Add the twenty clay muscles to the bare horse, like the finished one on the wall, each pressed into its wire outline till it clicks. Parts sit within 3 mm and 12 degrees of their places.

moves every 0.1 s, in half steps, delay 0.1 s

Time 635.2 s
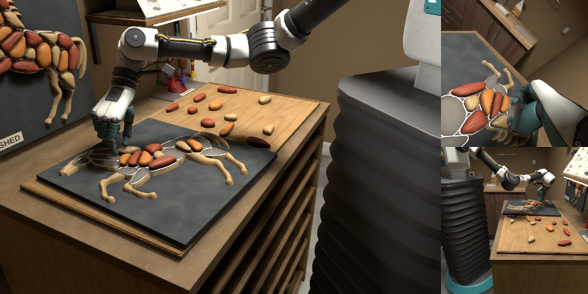C529 R437599439496600496465495406019t512525623i515573626m506543574r490540566l478539559e523549467

R506498496t506495503
R508490497t507495502
R509488505499500497500t507494501
R509490514503500497500
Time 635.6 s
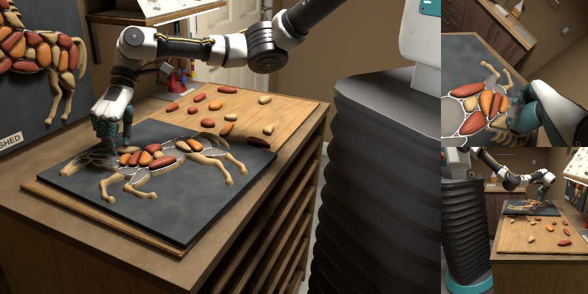C529 R437598439498600495465494406021t515522625i515573626m506543574r490540566l478539559e523549468

R507492522507500498500t498500499
R505500526510500497500t496502499
R503512520
R501524509
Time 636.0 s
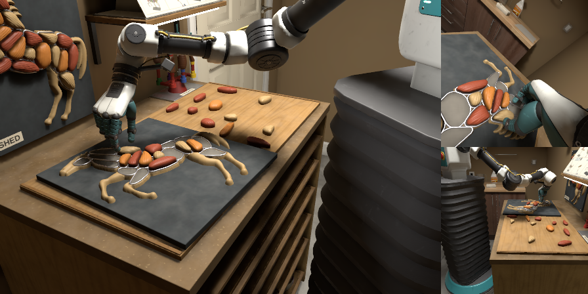C529 R438598443499600498465498406023t517520625i515573626m506543574r490540566l478539559e524548469

R502528501
R503520499
R503510499502500501500
hold
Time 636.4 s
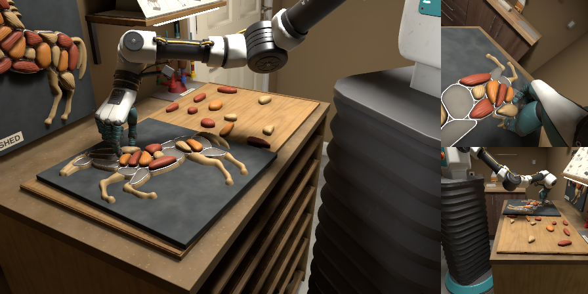C529 R438602444500600500465500406022t515521625i515573625m506543574r490540566l478539559e523549468

hold
hold
Rt500505500i500495500
hold
Rt500505500i500494500
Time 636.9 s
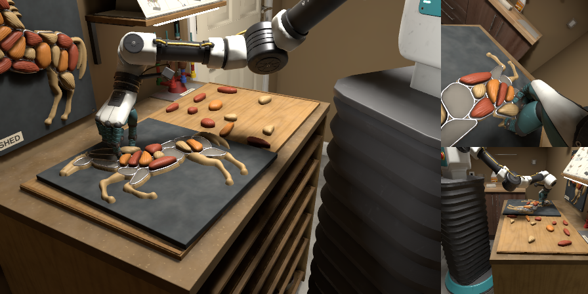C529 R438603444500600500465500406021t515521625i515572626m506543574r490540566l478539559e523549467

Rt500505500i500494500
Rt500502499i500497499
Rt500506498i501493498m500500498r500500498l501501499
Rt501510497i502489497m500500497r500500497l501500497
Rt501511498i502488497m500500497r500500497l501500497
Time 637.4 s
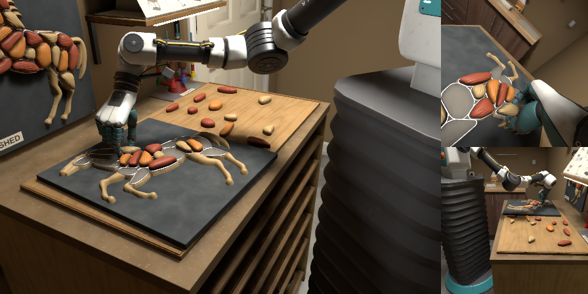C529 R438603444500600500465500406015t515526624i515569625m506543574r490540566l479539559e523549467

Rm500500497r500500497l501500497
Ri501488497m500500497r500500497l501500497
Rm500500497r500500497
R503494499m500500497r500500497l500500498
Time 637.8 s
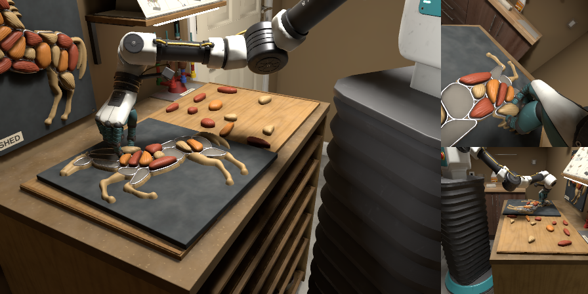C529 R438603444500600500465500406014t515527624i515568625m506543570r490540562l479539555e523549467

R503490497i502488497m500500497r500500497l500500498
R503482497
R503472497t500510497m500500497r500501498l500501499
R503458499t500512497i502489497l500501499
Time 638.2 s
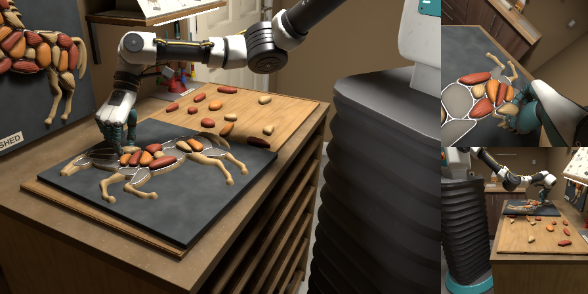C529 R438603445500600500465500406013t516527624i515566625m506543566r491540558l479539553e523549468

R503454499t500505499i500497500m500501498
R503466499t500499501i500501501m500501500r499502500l500501500
Rt499492502i498507502m500500503r499501502l500500502
R503496499m500500511r500499509l500499508
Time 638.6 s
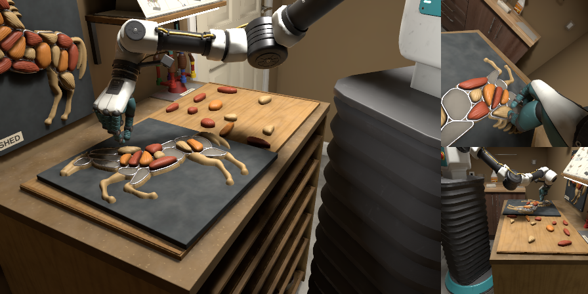C529 R438595444500600500465500406001t515536623i516559624m506544563r490541557l479540552e523547470

Ri499504501
hold
hold
hold
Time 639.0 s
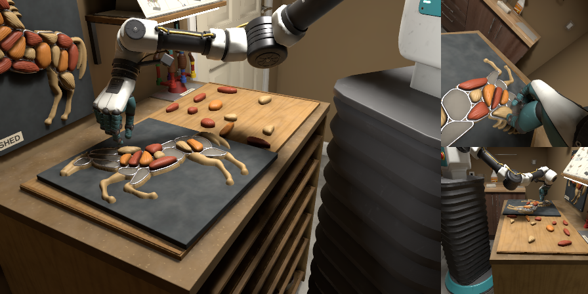C529 R438595444500600500465500406010t515529624i515565625m506544574r490540566l479539560e523547471

R501490492t500490500i500510500
R501486481500498500500t500478500i500522500
R499484459500496500500t500474500i500525500
R499486435500494500500
R497488413500492500500
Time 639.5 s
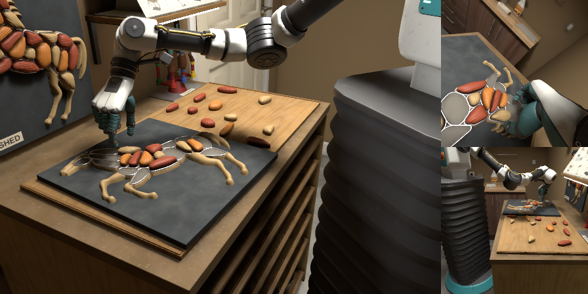C529 R438594442500600500466500406039t515510624i515585626m506544574r490540566l479539560e523548469

R495490402500490500500
R494494403500490500500
R496498415500490500500
R496500432500492500500
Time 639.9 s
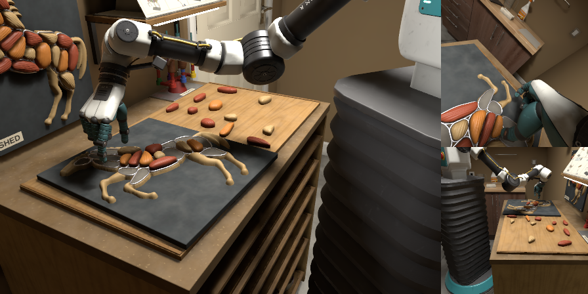C529 R437593425500600500472500404052t515501624i515592625m506544574r490540566l479539560e519553456

R499502446500494500500
R500500461
R501500475
R501498485
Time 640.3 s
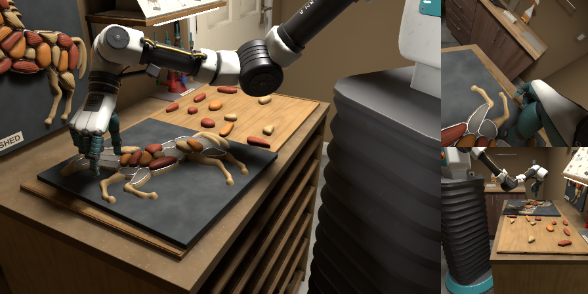C529 R436594414500600500476500403052t515501624i515592625m506544574r490540566l479539560e517556446

hold
hold
hold
B499498496
B494493485
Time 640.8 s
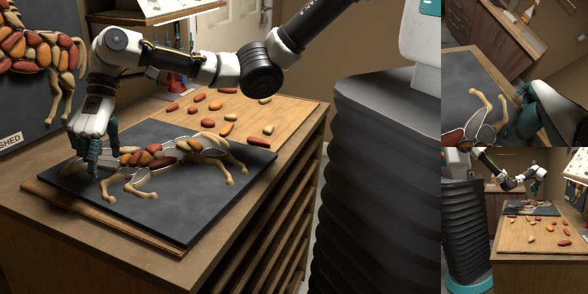C529 R436594412500600500476500403052t515501624i515592625m506544574r490540566l479539560e517556445

R504496501 B487487470
B481480455
B476475443
B472472435
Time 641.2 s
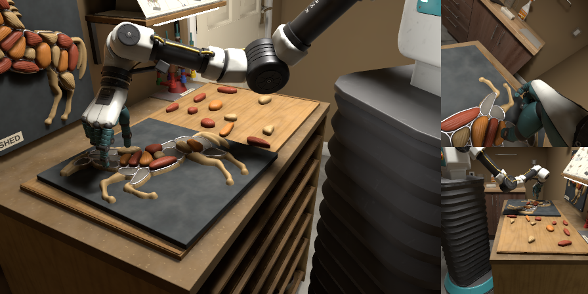C529 R441594428500600500469500405052t515501624i515592625m506544574r490540566l479539560e524556457

B471471433
B473472435
B476475442
B480480453
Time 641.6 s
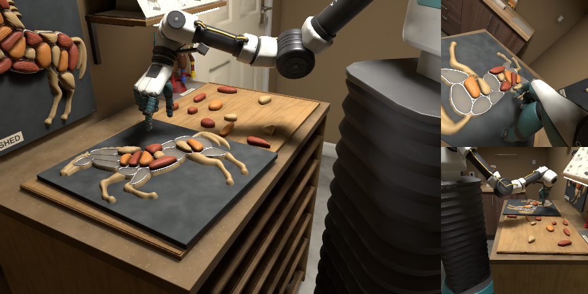C529 R459594471500600500452500412052t515501624i515592625m506544574r490540566l479539560e545556482

B486486468
B494493484
hold
hold
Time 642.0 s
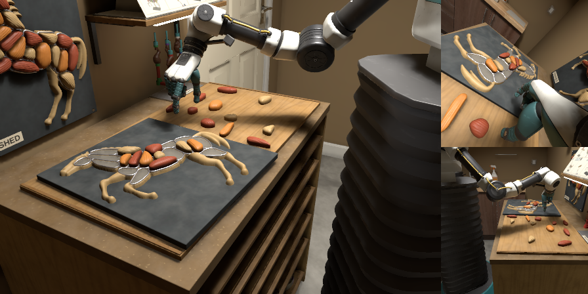C529 R472593491500600500443499418052t515501624i515592625m506544574r490540566l479539560e559556493

hold
hold
hold
hold
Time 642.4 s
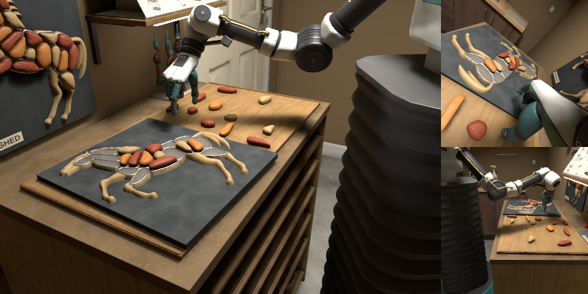C529 R471594490500600500443500418052t515501624i515592625m506544574r490540566l479539560e558556493

hold
hold
hold
hold
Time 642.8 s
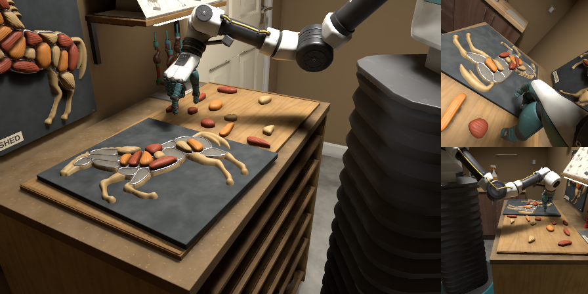C529 R471594491500600500443500418052t515501624i515592625m506544574r490540566l479539560e558556493

hold
R509496510
R516494525500498500500
R528494549502496501500
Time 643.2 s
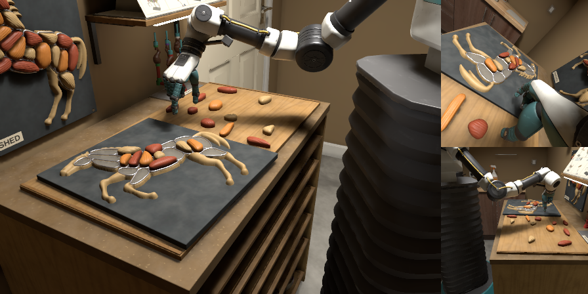C529 R471594491500600500443500418052t515501624i515592625m506544574r490540566l479539560e559556493

R537494566500494500500
R547498583500492500500
R550504592500492500500
R553510596500492500500
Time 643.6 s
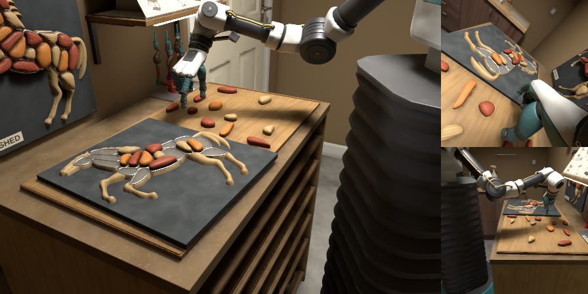C529 R477593502500600500446500416052t515501624i515592625m506544574r490540566l479539560e564552503

R550514592500492500500
R546518580500492500500
R539520571500494500500
R532520555500494500500
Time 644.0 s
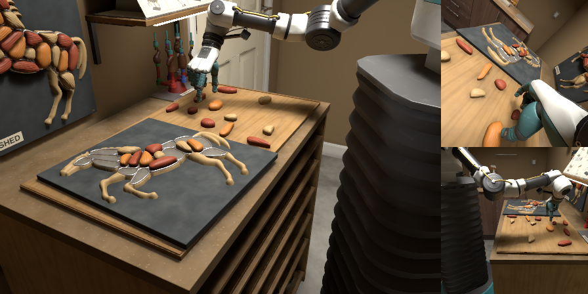C529 R486597520500600500451500413052t515501624i515592625m506544574r490540566l479539560e569546513

R524518544
R516514525
R510512513
hold
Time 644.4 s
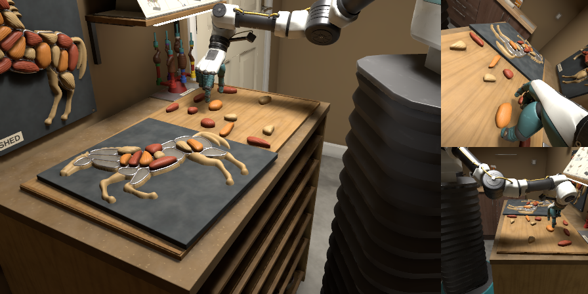C529 R491601530500600500453500412052t515501624i515592625m506544574r490540566l479539560e569544515

hold
hold
R501506496
R501516496
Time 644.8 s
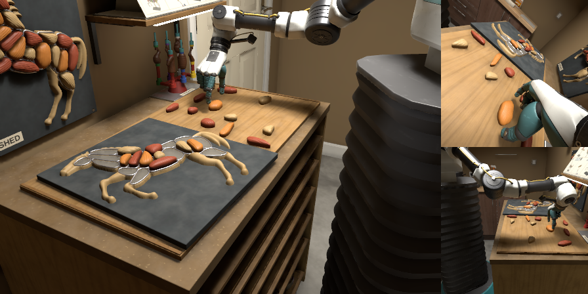C529 R492602530500600500453500412052t515501624i515592625m506544574r490540566l479539560e569544515

R503526497
R503524499
R503520497
R501512496
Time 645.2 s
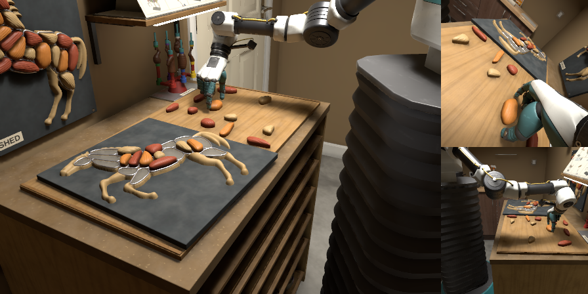C529 R492607530500600500453500412052t515501624i515592625m506544574r490540566l479539560e567545513

R501504496502498501500
hold
hold
Rt500507500i500494500
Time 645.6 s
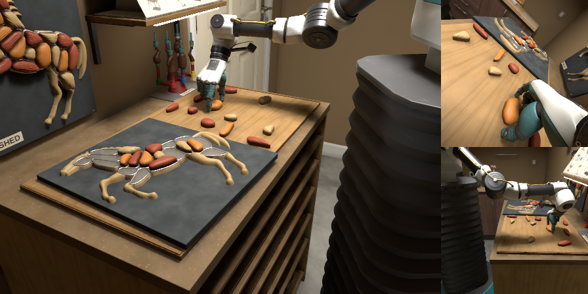C529 R492609530500600500454500411052t515501624i515592625m506544574r490540566l479539560e566545512

Ri500490500
Rt500506500i500495500
Rt500506500i500495500
Rt500503500i500497500
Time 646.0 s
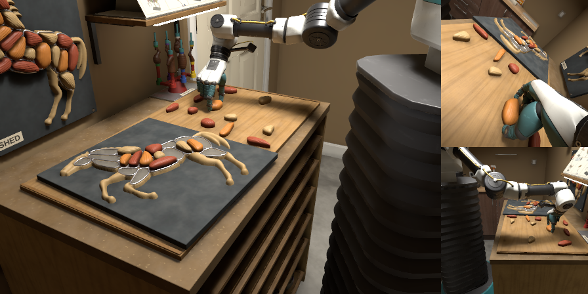C529 R492609530500600500454500411042t515507624i515585625m506544574r490540566l479539560e566545512

Rt501507500i501492500m500500498r500500498l500500498
Rt501511500i501488499m500500497r500500497l501500497
Rt501512500i501488499m500500497
R503494499t501513499i501488499m500500497r500500497l501501497
R503484499m500500497r500500497
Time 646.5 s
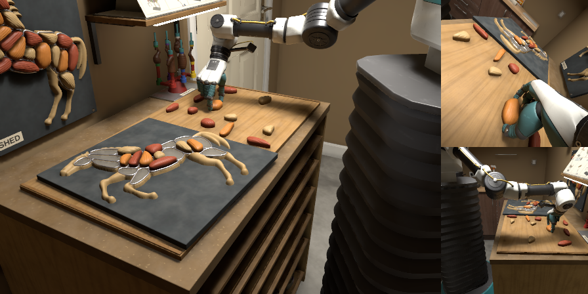C529 R492609530500600500454500411040t515508624i515583625m506544571r490540563l479539557e567545512

R503470499t500513499m500500497l500500498
R501456496m500500497r500500497l500500498
R503450497
R503458497m500500497r500501497l500501498
